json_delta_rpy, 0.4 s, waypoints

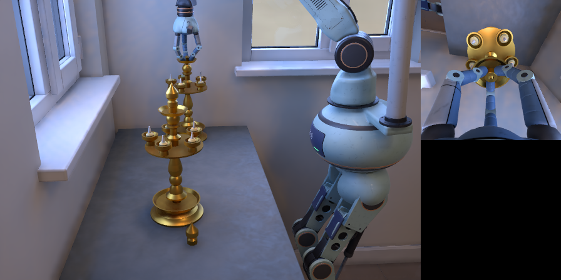R 529 -211 322, 0 -2 -100, 94 -35 0, 18, tips 0 -15 145, 14 7 145, -18 9 146. Base. Camera 525 1346 648, -5 -92 -39, -100 5 -1

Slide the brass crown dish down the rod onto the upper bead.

{"arm": {"position": {"x": 0.0, "y": 0.0, "z": -9.2}, "rotation": {"roll": 0.1, "pitch": 0.0, "yaw": 0.0}, "grip": 0.02, "thumb": {"thumb_x": 0.0, "thumb_y": 9.4, "thumb_z": -4.4}, "index": {"index_x": -12.0, "index_y": -7.4, "index_z": -6.8}, "middle": {"middle_x": 13.5, "middle_y": -8.5, "middle_z": -7.1}}}
